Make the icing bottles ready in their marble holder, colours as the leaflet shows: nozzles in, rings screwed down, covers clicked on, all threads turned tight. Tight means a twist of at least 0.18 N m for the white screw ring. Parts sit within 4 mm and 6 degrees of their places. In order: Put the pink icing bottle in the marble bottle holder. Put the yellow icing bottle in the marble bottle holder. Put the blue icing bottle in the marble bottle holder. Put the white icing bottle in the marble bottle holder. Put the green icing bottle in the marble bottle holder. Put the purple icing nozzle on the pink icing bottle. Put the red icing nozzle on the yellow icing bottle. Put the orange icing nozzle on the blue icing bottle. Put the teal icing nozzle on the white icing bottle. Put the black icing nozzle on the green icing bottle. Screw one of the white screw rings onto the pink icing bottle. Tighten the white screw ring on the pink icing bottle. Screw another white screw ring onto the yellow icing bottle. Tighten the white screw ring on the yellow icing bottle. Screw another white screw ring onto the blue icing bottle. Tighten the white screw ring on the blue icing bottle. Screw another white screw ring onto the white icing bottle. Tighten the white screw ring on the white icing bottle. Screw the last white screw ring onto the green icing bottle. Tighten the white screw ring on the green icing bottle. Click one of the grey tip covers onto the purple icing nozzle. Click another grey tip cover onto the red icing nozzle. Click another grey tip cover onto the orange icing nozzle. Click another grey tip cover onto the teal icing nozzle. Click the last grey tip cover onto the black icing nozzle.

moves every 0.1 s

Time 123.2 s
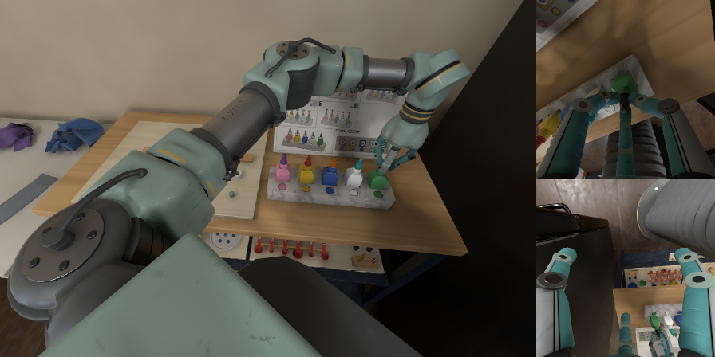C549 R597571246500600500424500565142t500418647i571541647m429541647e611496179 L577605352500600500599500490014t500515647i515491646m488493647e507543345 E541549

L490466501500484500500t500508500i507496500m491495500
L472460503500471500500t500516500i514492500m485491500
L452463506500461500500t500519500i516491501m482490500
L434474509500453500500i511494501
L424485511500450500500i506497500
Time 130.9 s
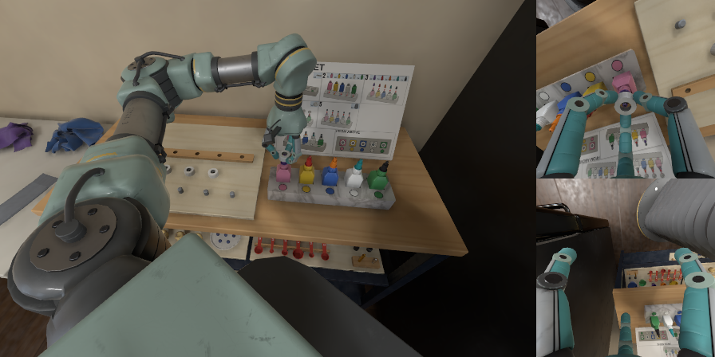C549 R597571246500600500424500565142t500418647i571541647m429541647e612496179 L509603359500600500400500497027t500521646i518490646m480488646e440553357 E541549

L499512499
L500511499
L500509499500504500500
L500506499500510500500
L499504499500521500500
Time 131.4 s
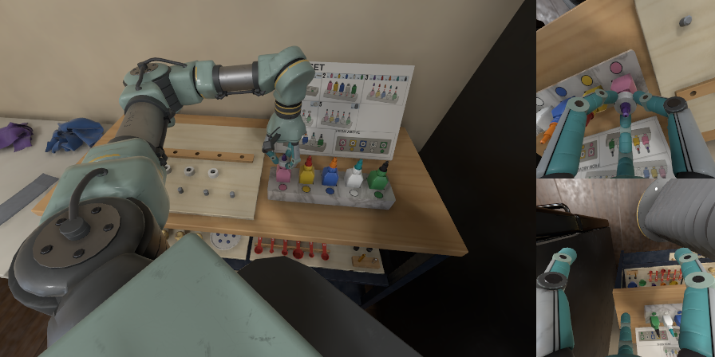C549 R597571246500600500424500565142t500418647i571541647m429541647e612496179 L509607359500600500400500498027t500521646i518489646m480488646e440556357 E541549

L499501500500534500500
L498501500500548500500
L498501501500561500500
L498501501500571500500
L498501501500577500500e499486499
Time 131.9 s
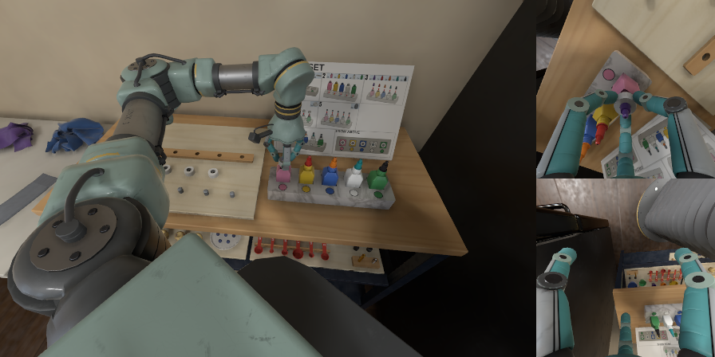C549 R597571246500600500424500565142t500418647i571541647m429541647e612496179 L509607360500600500417500555027t500520646i518489646m480488646e439553357 E541549

L499501501500579500500
L499501501500580500500
L499501501500580500500
L500501501500581500500
L500501501500581500500
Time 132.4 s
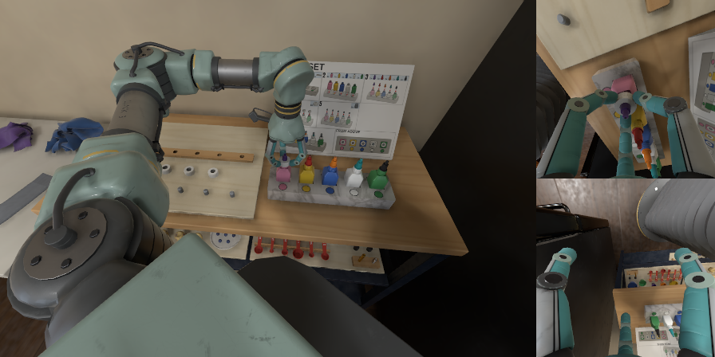C549 R597570246500600500424500565142t500418647i571541647m429541647e612496179 L510607360500600500502500600027t500520646i518489646m480488646e439548357 E541549

L500501500500581500500
L500501500500581500500t500489495i487510493
L500501499500581500500
L500501499500580500500
L500501499500580500500
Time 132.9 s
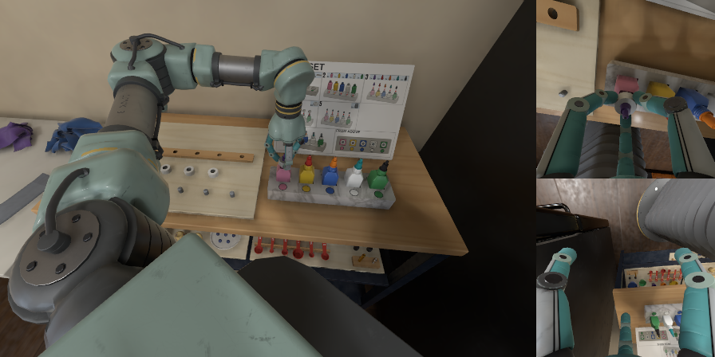C549 R597570246500600500424500565142t500418647i571541647m429541647e612496179 L510607360500600500587500550027t500520646i518489646m480488646e440544356 E541549

L500501499500580500500e506488500
L500501499500581500500
L500501498500581500500
L499501498500581500500
L499501498500581500500
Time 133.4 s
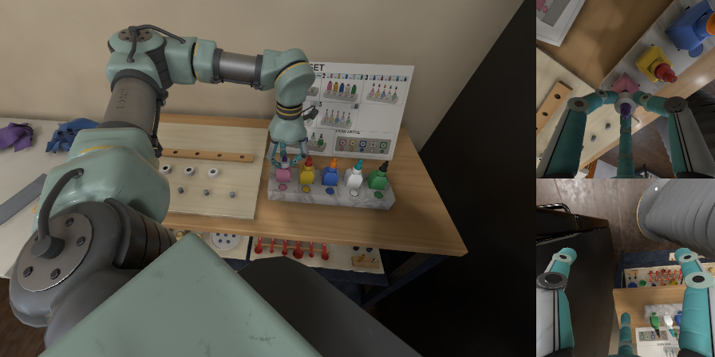C549 R597571246500600500424500565142t500418647i571541647m429541647e612496179 L510608360500600500588500452027t500520646i518489646m480489646e440540356 E541549

L499501498500581500500
L499501498500581500500
L498501498500580500500
L498501498500580500500
L498501498500580500500
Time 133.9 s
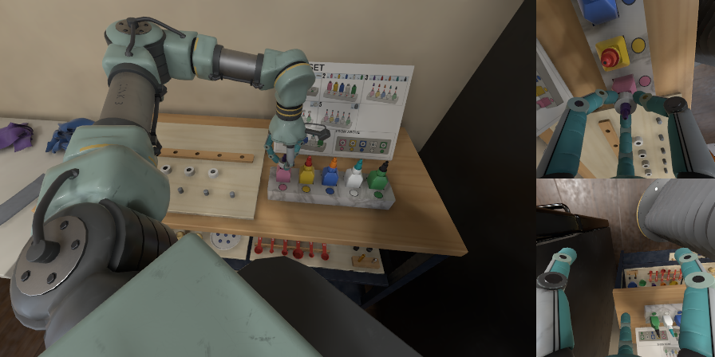C549 R597571246500600500424500565142t500418647i571541647m429541647e612496179 L510608359500600500515500401027t500520646i518489646m480489646e441537356 E541549

L498500499500569500500
L498500499500547500500
hold
hold
hold
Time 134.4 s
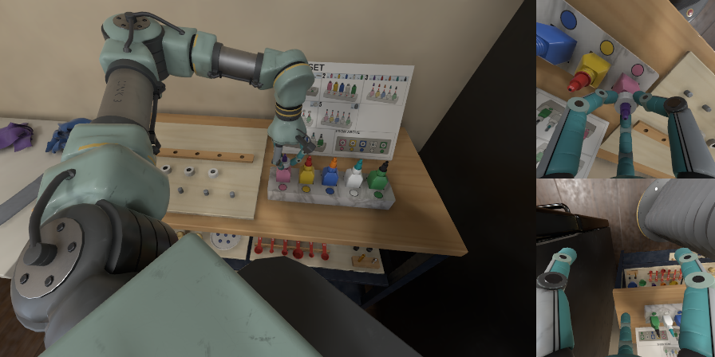C549 R597571246500600500424500565142t500418647i571541647m429541647e612496179 L510608359500600500448500415027t500520646i518489646m480488646e441535355 E541549

hold
hold
L498500500500499500500t500494498i493505497m507504497
L498500501500497500500t500501500i499500500m501500500
L498500501500492500500t500502500i501499500m499499500
L498500501500485500500t500503500i502499500m497499500
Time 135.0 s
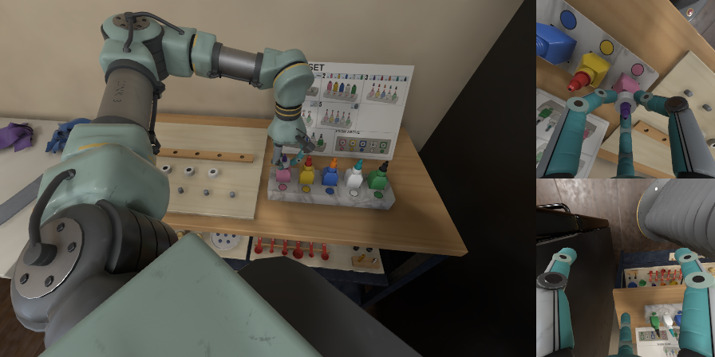C549 R597571246500600500424500565142t500418647i571541647m429541647e612496179 L510608359500600500449500414030t500522646i519489647m479488646e441536355 E541549

L498500501500473501500t500503500i502498500m497498500e502499500
L499500500500460500500
L499499499500445500500m501500500
L500498499500433500500i501500499m501501500
L499498499500426500500
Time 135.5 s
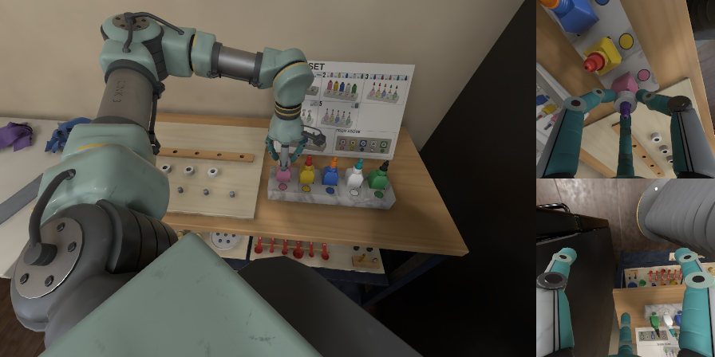C549 R597570246500600500424500565142t500418647i571541647m429541647e612496179 L510608360500600500497500400035t500525646i521487647m477487646e440536355 E541549

L500499499500422500500t500501500i501500500
L499499499500420500500i501499500
L500499499500420500500m499499500
L499498499500419500500t500501500
L499498499500420500500
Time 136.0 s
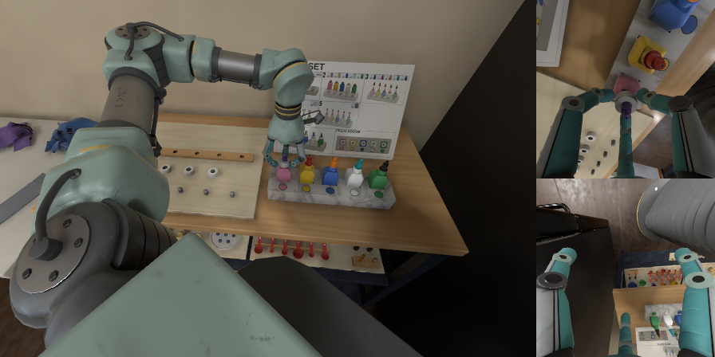C549 R597570246500600500424500565142t500418647i571541647m429541647e612496179 L510608360500600500583500444037t500526646i523487646m477487646e440540356 E541549

L499498499500419501500
L500499498500420501500
L500499499500419501500
L500499499501420500500e502507501
L500498499501420500500
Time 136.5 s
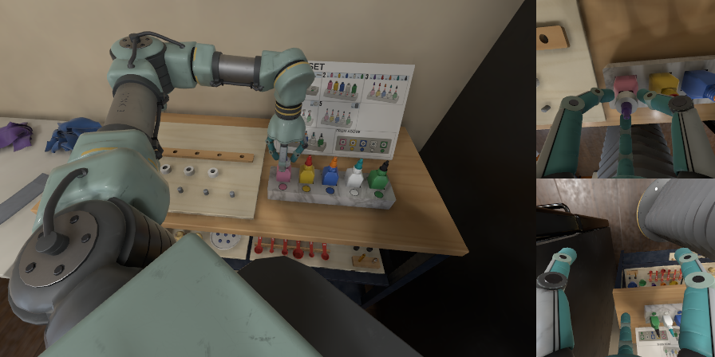C549 R597570246500600500424500565142t500418647i571541647m429541647e612496179 L510608360500600499594500533037t500527646i523486646m477486646e440544356 E541549

L499498499501420500500
L499498498500419500500
L499499499500419500500
L500499499500419500500
L500499499500421500500
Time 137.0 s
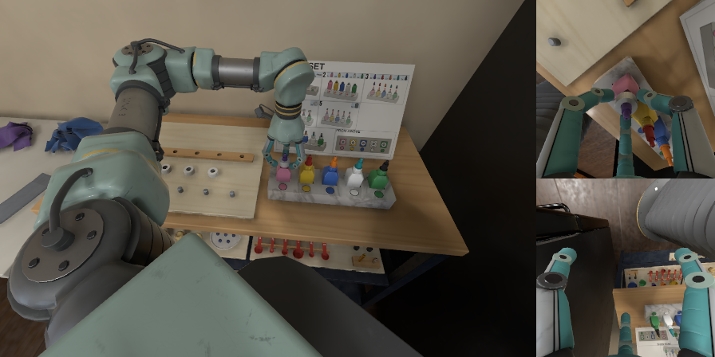C549 R597570246500600500424500565142t500418647i571541647m429541647e612496179 L510607360500600500510500599037t500527646i523486646m477486646e439547356 E541549

L500499499500431500500
L499499499500444500500
L499499499500463500500
hold
hold
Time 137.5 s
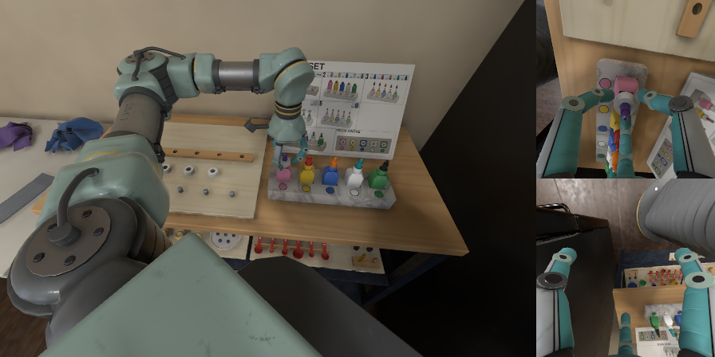C549 R597570246500600500424500565142t500418647i571541647m429541647e612496179 L510607360500600500446500584037t500527646i523486646m477486646e439550356 E541549

hold
hold
hold
L500498499500501500500t500496500i498502500m503502500
L501498498500503500500t500495500i497502500
L501498498500507500500m503502500
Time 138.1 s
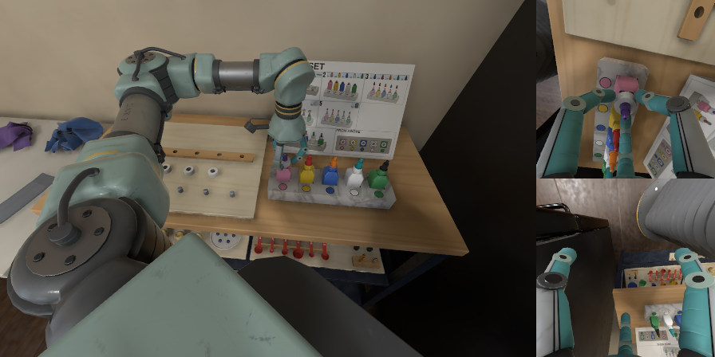C549 R597570246500600500424500565142t500418647i571541647m429541647e612496179 L510607360500600500443500582032t500523647i521488646m479488646e439550356 E541549

L500499498500511500500t500495500i497502500m504502500
L500499499500520500500t500501500i497502500
L499499499500530500500t500501500i499501500m499500500
L499499499500545500500t500495498i495503498m505503498
L499499499500559500500t500490496i490506495m511506495
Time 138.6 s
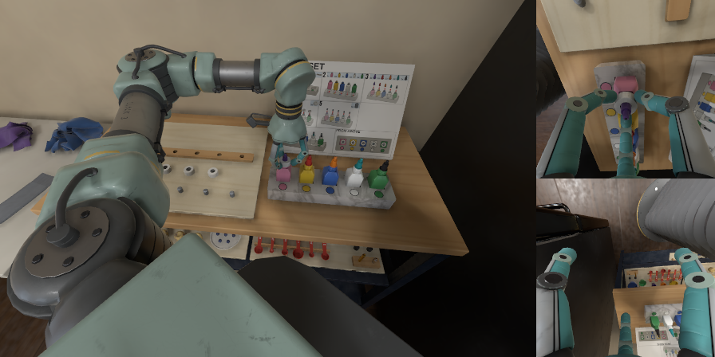C549 R597570246500600500424500565142t500418647i571541647m429541647e612496179 L510607359500600500474500597029t500522647i519489646m479489647e440549357 E541549

L500499499500569500500t500490496
L500499499500574500500
L500498498500576500500t500491497i491506496m512506495
L500498498500577499500t500490496i489507495m513506494e501486499
L499498498500577499500t500488495i488508494m515507493
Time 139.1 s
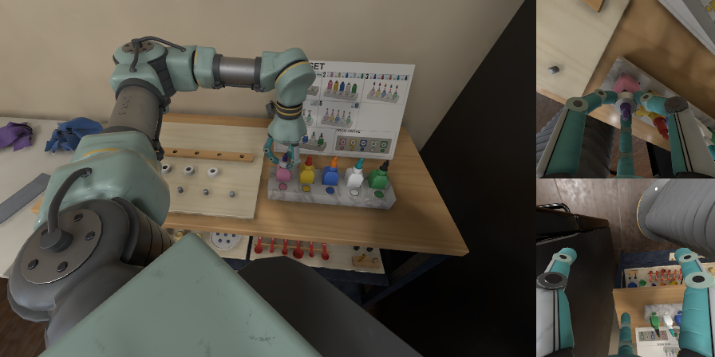C549 R597570246500600500424500565142t500418647i571541647m429541647e612495179 L510607359500600500563500578028t500521646i518489646m480489646e440545356 E541549

L499499498500577500500i487509493
L499499499500577500500m515508493
L499499499500577500500
L499499499500577500500
L499499499500576500500
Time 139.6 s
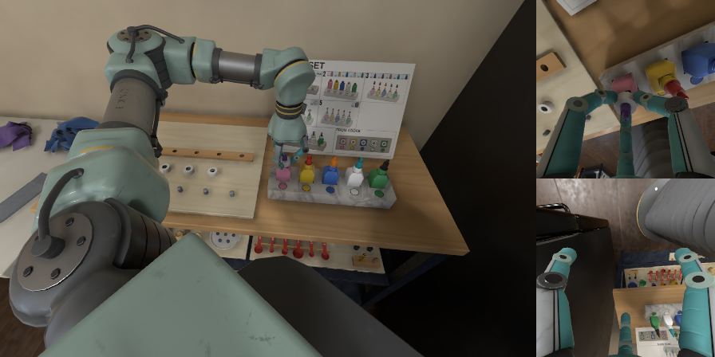C549 R597570246500600500424500565142t500418647i571541647m429541647e611495179 L510607359500600500600500491027t500521646i518489646m480489646e440541356 E541549

L499499499500576500500
L499499499500577500500
L499499499500577500500
L499499499500577500500
L499499499500577500500
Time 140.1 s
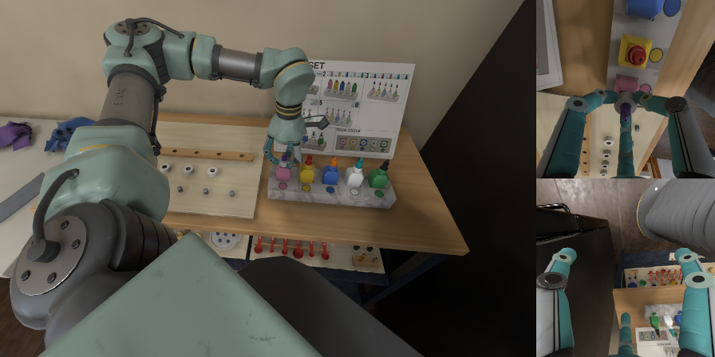C549 R597570246500600500424500565142t500418647i571541647m429541647e611495179 L510607359500600500548500412027t500521646i518489646m481489646e440538356 E541549

L499498499500577500500e504487499
L499499499500577500500
L500498499500575500500i486507494
L500499499500567500500
L500498499500555500500
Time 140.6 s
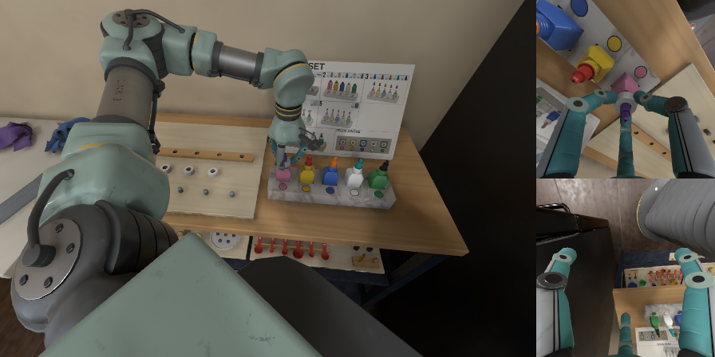C549 R597570246500600500424500565142t500418647i571541647m429541647e612496179 L510608359500600500458500409027t500521646i518489646m480489646e441535355 E541549

L500498499500537500500
L499498499t500492497i491506496m511505495
hold
hold
hold
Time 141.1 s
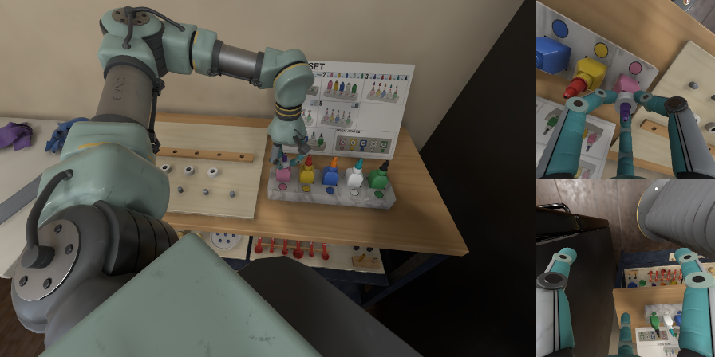C549 R597570246500600500424500565142t500418647i571541647m429541647e612496179 L510608359500600500437500422028t500521646i519489646m480489646e441534355 E541549

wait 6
L499498499500499500500t500496498i495503498m505503498
L499498499500496500500t500499500i499500500m501500500
L499498499500491500500t500502500i501499500m499499500
L499498499500485500500t500503500i502499500m498499500
L499498499500473500500t500503500i503498500m497499500
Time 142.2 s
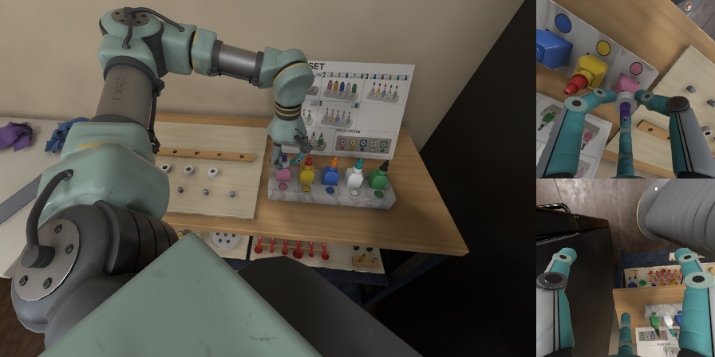C549 R597570246500600500424500565142t500418647i571541647m429541647e612496179 L510608359500600500444500417032t500524647i521488646m478487647e441534355 E541549

L499498499500461500500
L500499499500445500500i501499500m499500500
L500499499500434500500t500502500
L500499499500425500500i501500500m500499500
L499499499500422500500
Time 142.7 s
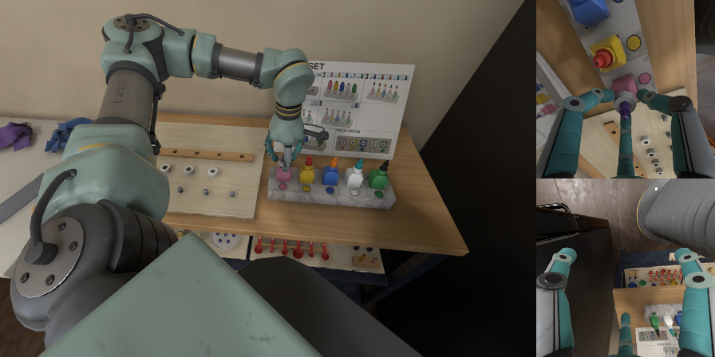C549 R597570246500600500424500565142t500418647i571541647m429541647e612496179 L510608359500600500515500401037t500527647i522486646m477487647e441536355 E541549

L499499499500420500500
L499498499500420500500
L499498499500419500500
L499498499500419500500
L500499499500419500500e501506501
